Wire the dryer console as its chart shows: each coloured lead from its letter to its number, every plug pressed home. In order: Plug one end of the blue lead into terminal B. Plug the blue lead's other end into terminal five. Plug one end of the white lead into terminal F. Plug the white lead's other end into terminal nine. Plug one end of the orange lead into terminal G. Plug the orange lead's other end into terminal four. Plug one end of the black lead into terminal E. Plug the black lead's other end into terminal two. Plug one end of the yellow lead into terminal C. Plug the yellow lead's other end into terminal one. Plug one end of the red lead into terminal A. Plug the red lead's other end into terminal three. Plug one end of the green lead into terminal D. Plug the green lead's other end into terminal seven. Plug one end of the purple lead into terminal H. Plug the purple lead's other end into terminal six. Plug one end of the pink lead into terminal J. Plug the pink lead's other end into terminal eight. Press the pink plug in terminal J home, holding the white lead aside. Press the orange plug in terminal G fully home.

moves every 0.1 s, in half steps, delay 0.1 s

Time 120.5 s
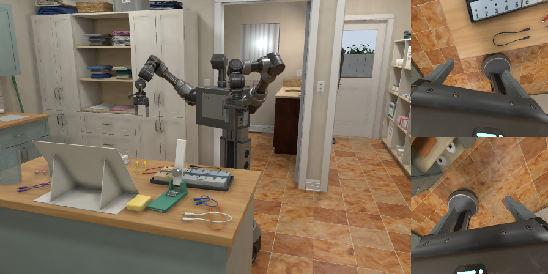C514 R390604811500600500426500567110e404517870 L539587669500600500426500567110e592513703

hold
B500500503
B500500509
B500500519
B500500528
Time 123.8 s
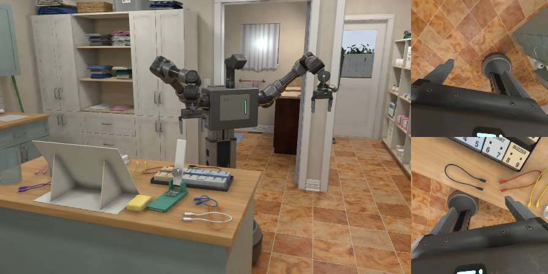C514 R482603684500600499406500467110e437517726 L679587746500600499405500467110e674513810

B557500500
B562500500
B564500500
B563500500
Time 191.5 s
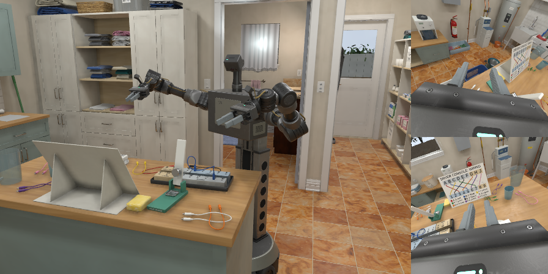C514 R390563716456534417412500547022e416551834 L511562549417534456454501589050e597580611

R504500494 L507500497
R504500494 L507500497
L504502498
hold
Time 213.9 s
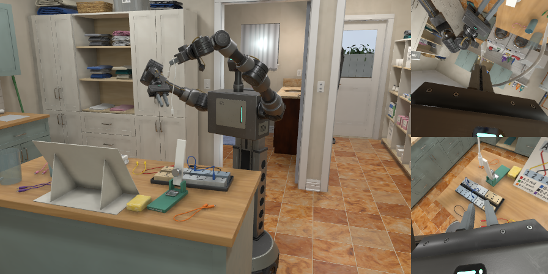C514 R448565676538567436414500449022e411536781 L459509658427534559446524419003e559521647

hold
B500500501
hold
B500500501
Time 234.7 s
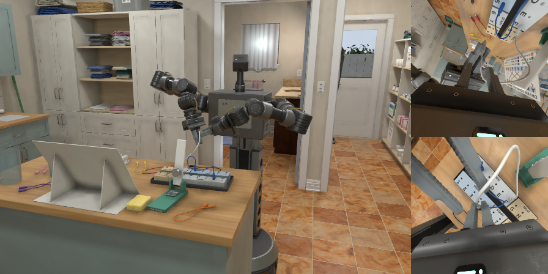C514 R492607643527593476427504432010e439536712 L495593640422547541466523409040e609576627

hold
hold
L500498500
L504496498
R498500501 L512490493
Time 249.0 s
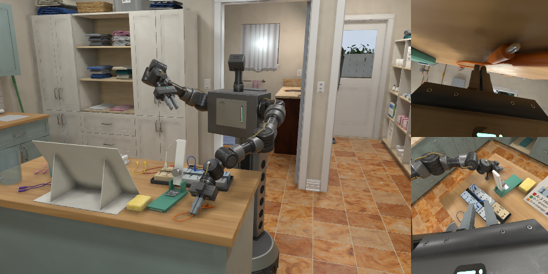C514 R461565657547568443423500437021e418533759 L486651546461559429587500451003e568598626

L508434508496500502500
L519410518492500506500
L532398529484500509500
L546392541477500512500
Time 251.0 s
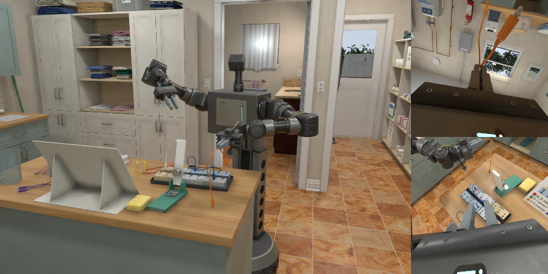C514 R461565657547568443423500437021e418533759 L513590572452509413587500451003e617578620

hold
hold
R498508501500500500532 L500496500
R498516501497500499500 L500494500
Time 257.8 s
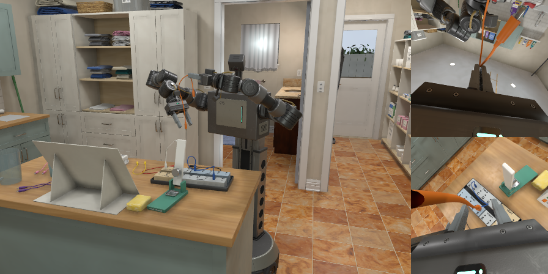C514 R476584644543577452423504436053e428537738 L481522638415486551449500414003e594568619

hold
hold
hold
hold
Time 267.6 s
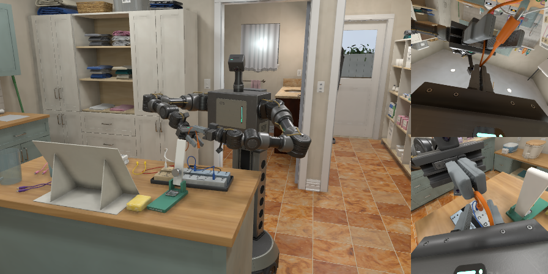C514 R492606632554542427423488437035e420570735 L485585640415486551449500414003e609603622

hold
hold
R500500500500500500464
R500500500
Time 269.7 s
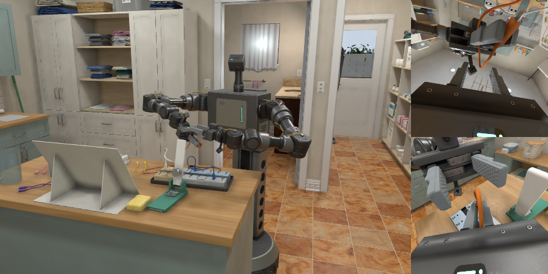C514 R492606632554542427423488437010e420570735 L486585640415486551449500414050e609603622

R500500504503504501500 L530502483
R501500513505508502500 L547500473502500499500
R505502526513518505500 L557492466507500495500
R508504542520530506500 L555478467513502485500
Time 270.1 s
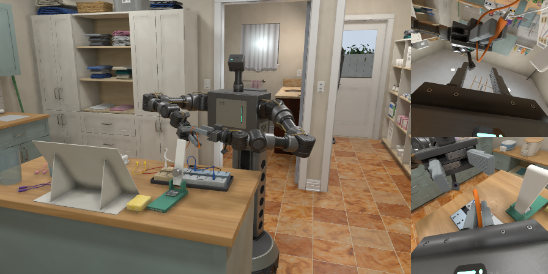C514 R492606633550545426421489440010e420569735 L493585635415486550449501414050e614602623

R509504560527542506500 L541454478526502474500
R508508568533550505500e539406479 L523432488538500462500
R507510567533550505500e559398465 L511420500547498453500
R512512558530546504500e569406459 L509418511552496449500
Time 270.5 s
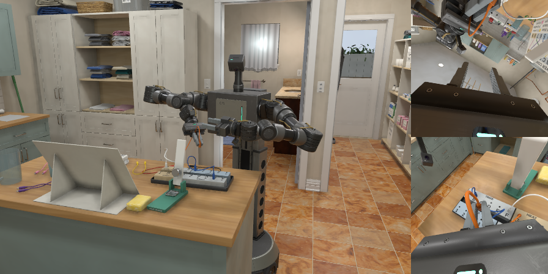C514 R493609645526561425407497464010e423557733 L500575630413494548452531418050e621596622

R512530536521534504500 L515434530553492446500
R509554505514522503500 L519458544556490447500
R504572479 L520486555557486447500e520464502
R502580464 L521500563558484448500e523468503
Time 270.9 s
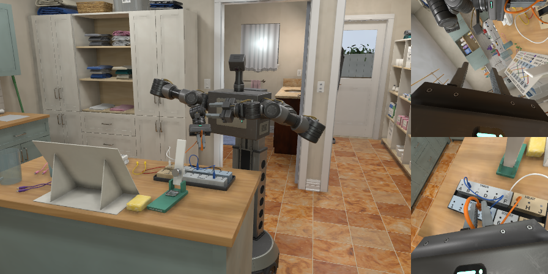C514 R495617650509571430401498485010e434547725 L503563638411509544477574437050e622585621

R503578466 L526504569557482451500
R504570474 L530504570557480451500
R504552485e504544485 L524504555558478453500
R501538493e503524492 L514504531556476454500
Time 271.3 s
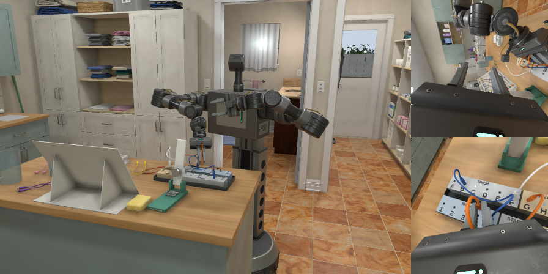C514 R496632643509571431401498485010e437560719 L508564651411524538514595474050e626579622

R498522496e499514498 L501504497556472454500
R497514499 L491504474556470454500
R499504498 L483504457556468458500
L483504451556464458500
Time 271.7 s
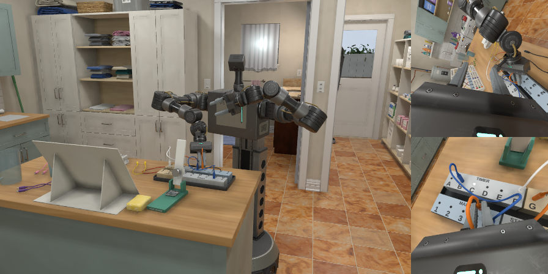C514 R496636643509571430401498485010e437564718 L508565650413538532545587519050e623572621

R500500500 L485504450554462459500
L486504452552460460500
L488506462552456460500
L491504475551454462500
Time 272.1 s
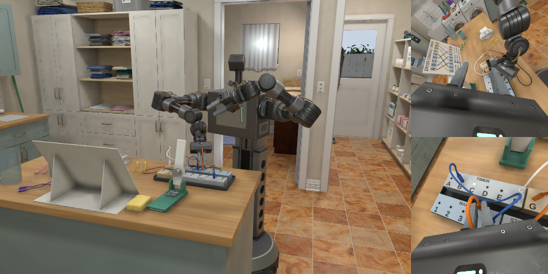C514 R496636643509571430401498485010e437564718 L505566639418551527555556563050e615566620

L496504486549452463500e469462503
L501504493547454467500e484454507
L503502497540458472500e491456508
L502502499530466478500e495460509
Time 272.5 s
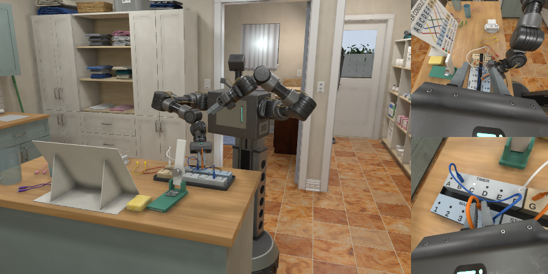C514 R496636643509571430401498485010e437564718 L505567636425562520537515592050e609558621

L500502500520478485500
L500500500510488493500e502480505
hold
hold
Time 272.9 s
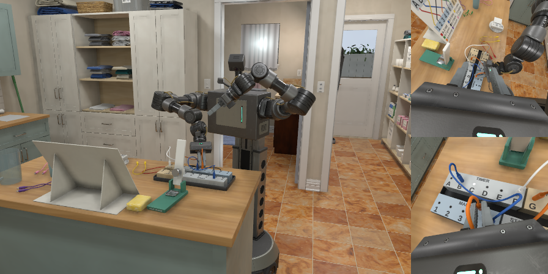C514 R496636643509571430401498485010e437564718 L505567636428567518524500597050e609552622

hold
hold
hold
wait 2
R503500503
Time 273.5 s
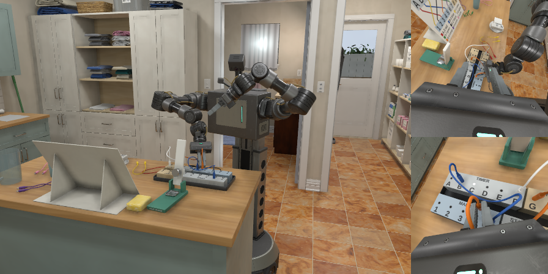C514 R496636643509571430401498485010e437564718 L505567636427566518524500597050e609551622

R506502508499502498500
R511502515
R512502517499502498500
R511502515500502500500
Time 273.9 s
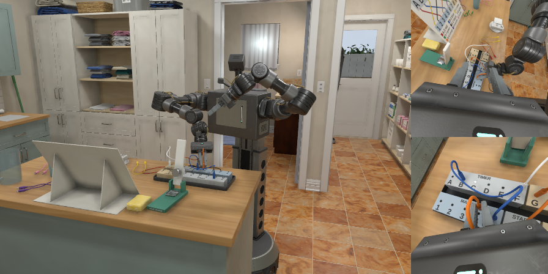C514 R497637645509571430401499486010e437565717 L505567636427566518524500597050e609551622

R509502511500502500500
R505500507
hold
hold
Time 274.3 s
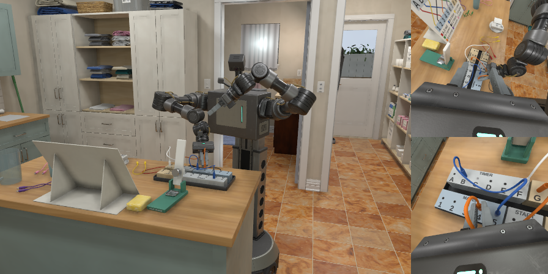C514 R499637647508571430401499487010e438564717 L505567636427566518524500597050e609551622

hold
R502502499
R502506499
R501512502
R501518502
R500524500
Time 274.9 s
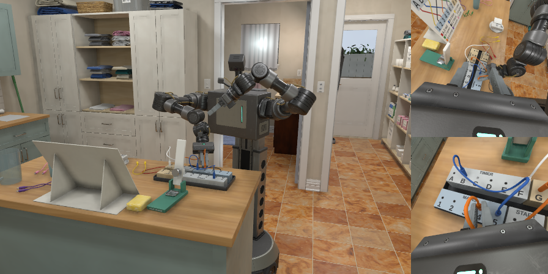C514 R499638647508571430401499487010e438565716 L505567636427566518524500597050e609551622

R500530500
R500528500
hold
R500510500
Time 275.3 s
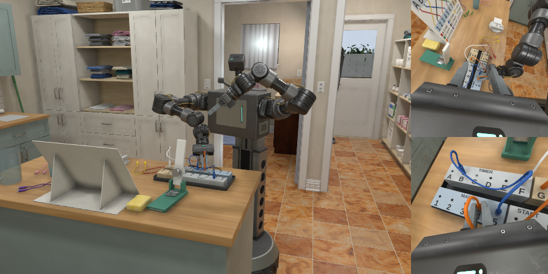C514 R499641647508569429401499487010e437569717 L505567637427566518524501597050e609551622

R500504500
R502502499
hold
hold
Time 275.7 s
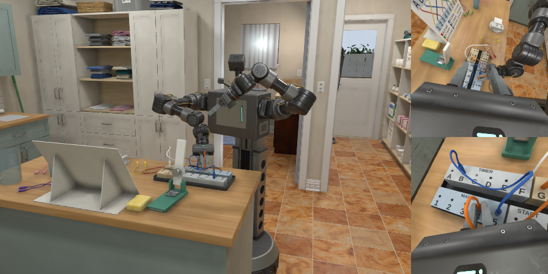C514 R499641647508571430401499487010e438568716 L505567636427566518524500597050e609551622

R500500500500500500500 L500500500
hold
hold
hold
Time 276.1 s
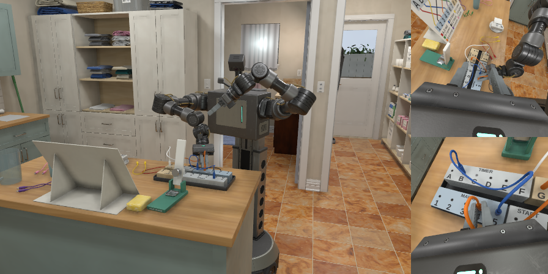C514 R499641647508571430401499487010e438568716 L505567636427566518524500597050e609551622

R500500500500500500512
hold
hold
hold
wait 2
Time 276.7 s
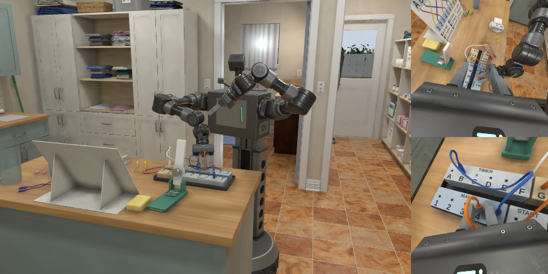C514 R499641647508571430401499487022e438568716 L505567636427566518524500597050e609551622

hold
R501498502
R501490502
R500474504
R498454512
R497432519
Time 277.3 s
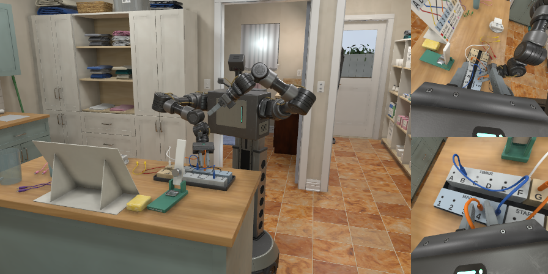C514 R499637647508571430401499487022e438566717 L505567636427566518524500597050e609551622

R496412526e500420520
R493402529e498408529
R487396530e492410541
R473400523497500499500e479426553
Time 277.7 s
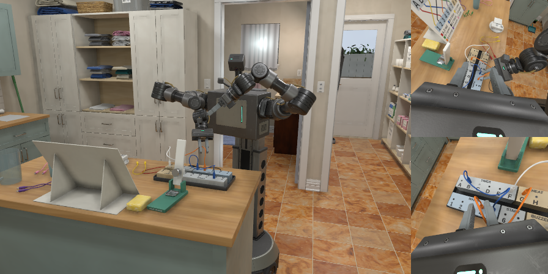C514 R498619653508570430401499487022e437551721 L505567636427566518524500597050e609551622

R455402511496500500500
R434408498493500499500
R425416489493500499500
R429430487493500499500
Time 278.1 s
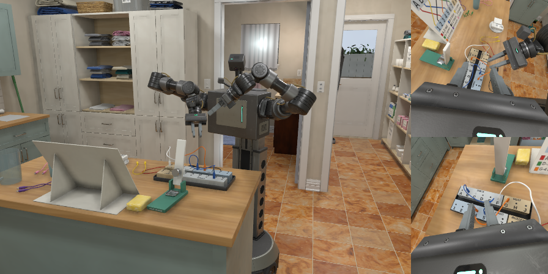C514 R487598654509568427401499487022e431539733 L505567636427566518524500597050e609551622

R447448488493500499500
R468468492
R485486496
hold
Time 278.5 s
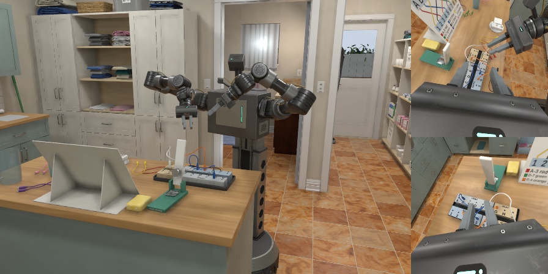C514 R478589652509565425401499487022e424538743 L505567637427566518524500597050e609551622

hold
R500500500
hold
R501500502500500500528 L501500502
R502504505500496500500 L502500505
R504516514503484501500 L504500514501500497500
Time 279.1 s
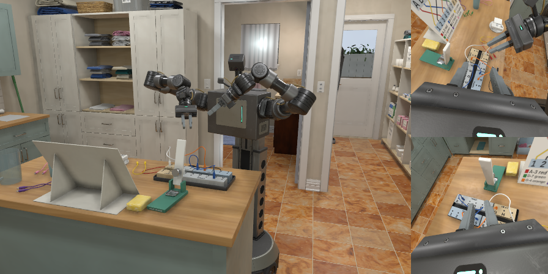C514 R477589652509565424401499487022e423538743 L505567637427566518524500597050e609551622

R510534528508468503500e470530526 L506500524501502497500
R514552546512450503500e462542534 L503500527
R518568562516434506500 L502500521
R520576572519422509500 L504498514
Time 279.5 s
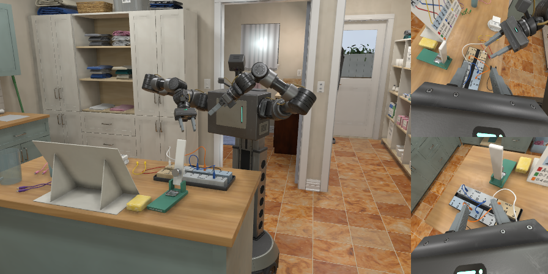C514 R479595658523569431406499466050e418543748 L506568640428567519525500597050e609551622

R520582576518418512500
R520580576515418515500
R517584578513418516500e503514486
R513582571512424517500 L500500500
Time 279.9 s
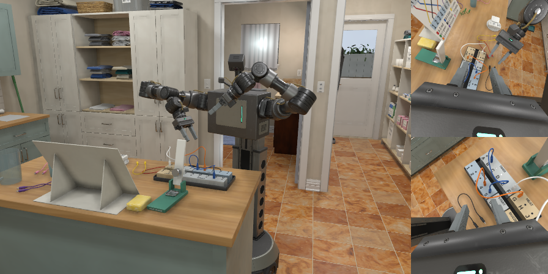C514 R483612673548579462439498421050e413553751 L506567642428567519525500597050e610551622

R509582561509436516500
R507576545505452511500
R503568527503472507500
R500554511500488504500
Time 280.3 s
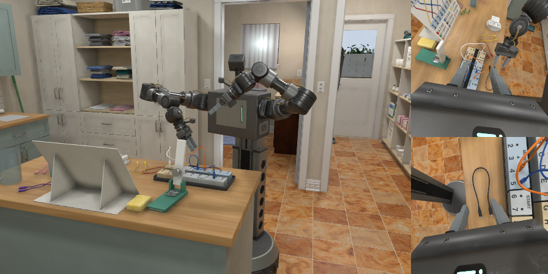C514 R485629686551586490482500402050e416556745 L507567642428567519525500597050e610551622

R499532503
R499514503500500500500
R500504500
hold
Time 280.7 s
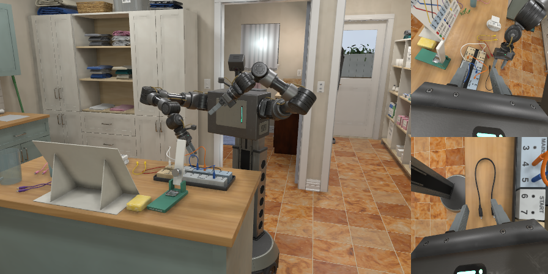C514 R485636687550586493487499401050e416560743 L506567642428567519525500597050e610551622

R500500500
hold
hold
R508506499500500500474
R519516498
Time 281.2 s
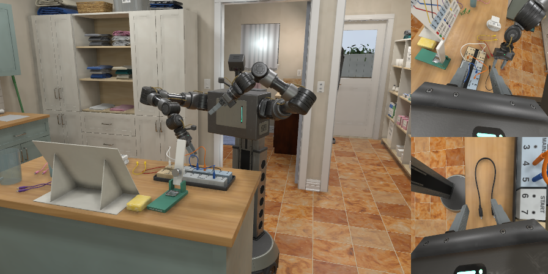C514 R485637687550587493487499401050e416560743 L506567642428567519525500597050e610551622

R536532497
R549544496e521526463
R551550497
R545546498500498500500
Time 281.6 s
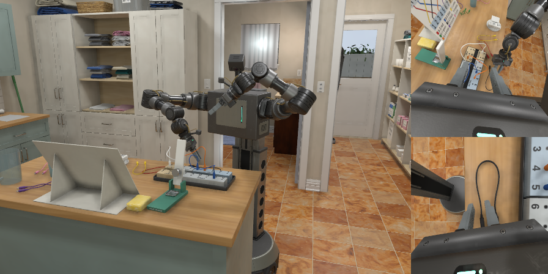C514 R493644687550587493487500401024e418564737 L506567642428567519525500597050e610551622

R528540499
R513532499
R502522499
R500512500
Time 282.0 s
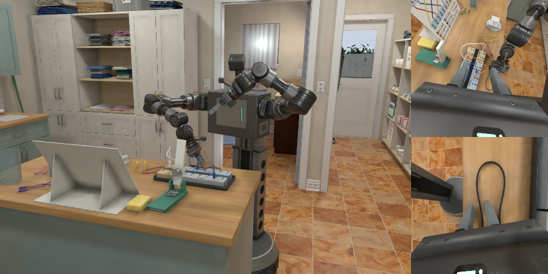C514 R498652686550587494488500401024e422570732 L506567642428567519525500597050e610551622

hold
hold
R501500502500500500496
hold
hold
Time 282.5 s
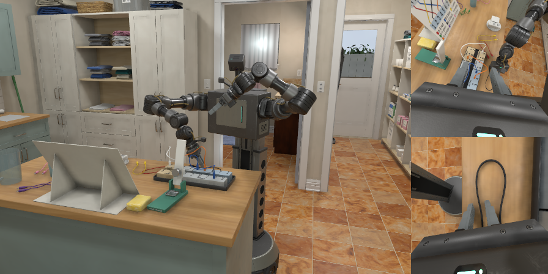C514 R498653686550587494488500401024e422572732 L506567642428567519525500597050e610551622

R500500500500500500496
hold
R500500500500500500496
hold
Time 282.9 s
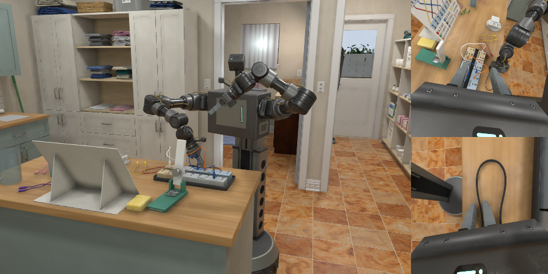C514 R498653686550587494488500401016e422572732 L506567642428567519525500597050e610551622

R500500500500500500497
hold
R500500500500500500497
hold
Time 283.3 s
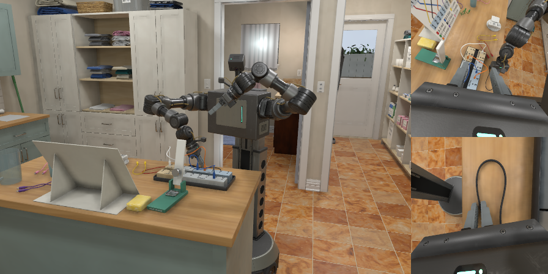C514 R498653686550587494488500401008e422572732 L506567642428567519525500597050e610551622

R500500500500500500497
hold
hold
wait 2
R500494500500500500505
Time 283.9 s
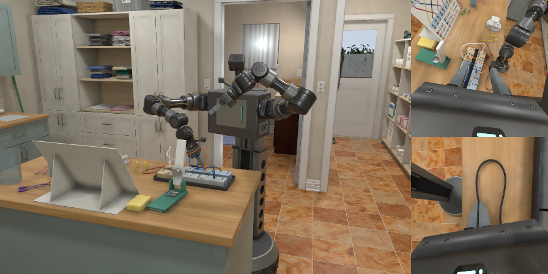C514 R498653686550587494488500401002e422572732 L506567642428567519525500597050e610551622

R500484500
R497458499499500498500
R491432500499500492505
R478410499498500479500e471466550
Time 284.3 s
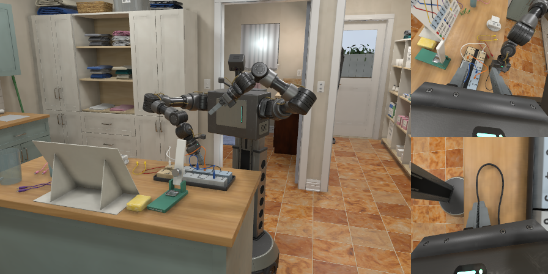C514 R498647686551586493488500401003e421569733 L506567642428567519525500597050e610551622

R463396496496500467500e459478570
R449388494495500454500e449494588
R440388491494500446500
R435388491492500442500
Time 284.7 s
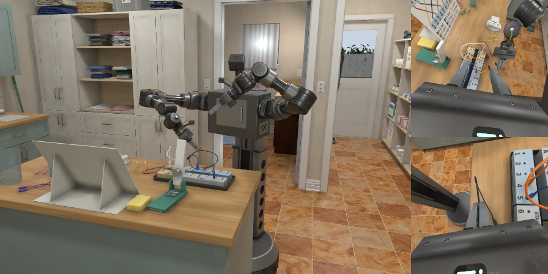C514 R489625685571570491488500401003e413564746 L506567642428567519525500597050e610551622

R435388491492500442500
R434386489492500442500
R434390489492500442500
R442404492495500448500
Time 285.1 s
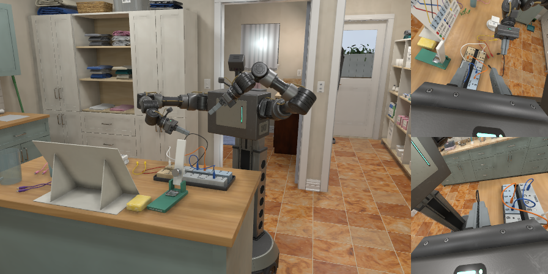C514 R476601683593536488487500401003e406570761 L506567642428567519525500597050e610551622

R452424495495500459500
R468450497497500473500
R486474497498500486500
R497490497499500492500
